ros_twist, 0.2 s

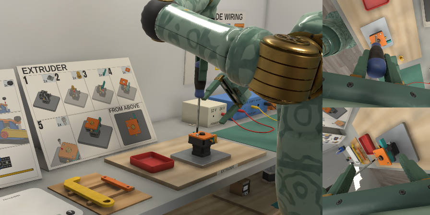R 498 -145 149, 15 75 -65, -27 -60 -75, 90. L 483 -50 259, 1 0 -100, 81 -59 1, 29. Base. Camera -304 951 450, 66 -71 -22, -73 -69 4

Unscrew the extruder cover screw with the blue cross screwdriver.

right_twist: {linear: {x: 0.000, y: 0.000, z: 0.000}, angular: {x: 0.00, y: 0.00, z: 0.00}}
right_gripper: {position: 0.090}
left_twist: {linear: {x: -0.003, y: 0.002, z: 0.000}, angular: {x: 0.00, y: -0.02, z: -1.92}}
left_gripper: {position: 0.000}
cmd_vel: {linear: {x: 0.000, y: 0.000}, angular: {z: 0.00}}
